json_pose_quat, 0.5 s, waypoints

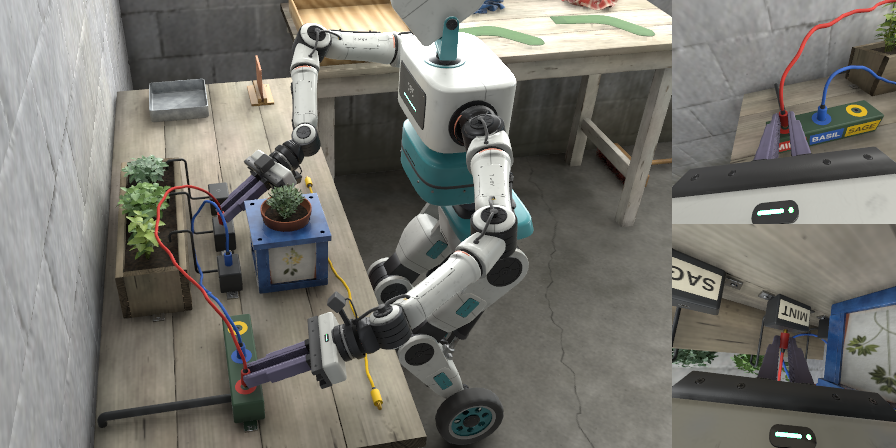R 626 167 79, 81 43 -40, -47 89 0, 15. L 629 667 78, 92 -12 -38, -13 -99 0, 15. Base. Camera 690 1606 1084, -18 -79 -59, -98 21 1
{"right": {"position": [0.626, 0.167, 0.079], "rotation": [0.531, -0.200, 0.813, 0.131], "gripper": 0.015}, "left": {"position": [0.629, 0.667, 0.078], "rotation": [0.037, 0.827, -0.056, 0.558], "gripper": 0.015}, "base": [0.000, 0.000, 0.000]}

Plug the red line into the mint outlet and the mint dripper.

{"right": {"position": [0.627, 0.167, 0.050], "rotation": [0.508, -0.206, 0.827, 0.123], "gripper": 0.000}, "left": {"position": [0.630, 0.667, 0.049], "rotation": [0.035, 0.844, -0.058, 0.532], "gripper": 0.000}}
